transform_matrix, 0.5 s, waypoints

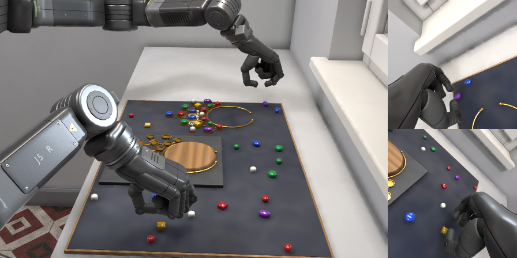R 490 -169 35, 0 0 -100, 100 7 0, 8, tips 17 30 106, 18 63 108, 6 43 74, -9 40 66, -21 39 59. L 690 296 67, -1 0 -100, -98 -21 1, 8, tips 18 -30 106, 18 -62 108, 6 -43 74, -10 -41 66, -21 -40 59. Base. Camera 556 -702 491, -3 88 -48, 100 4 1
right matrix: -0.073 0.997 0.004 0.490 0.997 0.073 -0.004 -0.169 -0.004 0.004 -1.000 0.035; gripper: 0.008; thumb: 0.017 0.030 0.106; index: 0.018 0.063 0.108; middle: 0.006 0.043 0.074; ring: -0.009 0.040 0.066; little: -0.021 0.039 0.059
left matrix: 0.206 -0.979 -0.005 0.690 -0.979 -0.206 -0.005 0.296 0.004 0.006 -1.000 0.067; gripper: 0.008; thumb: 0.018 -0.030 0.106; index: 0.018 -0.062 0.108; middle: 0.006 -0.043 0.074; ring: -0.010 -0.041 0.066; little: -0.021 -0.040 0.059
base: 0.000 0.000 0.000

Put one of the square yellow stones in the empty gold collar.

right matrix: -0.088 0.996 0.002 0.485 0.996 0.088 -0.005 -0.173 -0.005 0.002 -1.000 0.020; gripper: 0.007; thumb: 0.018 0.031 0.106; middle: 0.007 0.043 0.074; ring: -0.010 0.040 0.067; little: -0.021 0.039 0.060
left matrix: 0.246 -0.969 -0.002 0.710 -0.969 -0.246 0.004 0.318 -0.004 0.001 -1.000 0.020; gripper: 0.007; thumb: 0.018 -0.032 0.106; index: 0.018 -0.063 0.108; middle: 0.006 -0.044 0.073; ring: -0.010 -0.040 0.066; little: -0.021 -0.040 0.060
